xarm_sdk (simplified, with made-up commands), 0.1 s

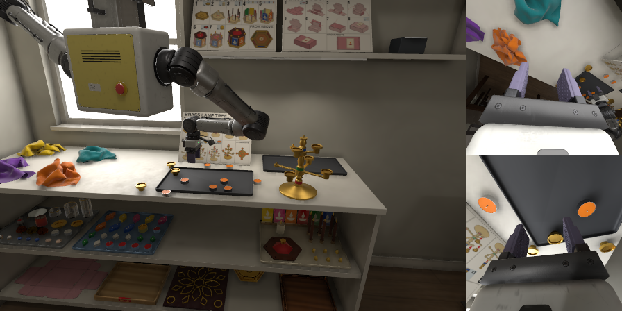R 300 -114 99, 0 0 -100, -99 -14 0, 62. L 290 460 381, 0 0 -100, 60 -80 0, 52. Base. Camera -802 -692 570, 89 30 -35, 32 -95 1
right.set_servo_cartesian([300.2, -113.8, 99.0, -179.8, 0.0, -82.1])
right.set_gripper_position(560)
left.set_servo_cartesian([289.7, 459.6, 381.3, -180.0, -0.2, 37.1])
left.set_gripper_position(473)
base.move(0.0, 0.0, 0.0)

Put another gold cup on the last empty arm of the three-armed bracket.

right.set_servo_cartesian([281.5, -59.1, 76.0, -179.8, 0.0, -87.6])
left.set_servo_cartesian([289.5, 459.8, 381.6, -180.0, -0.2, 37.2])
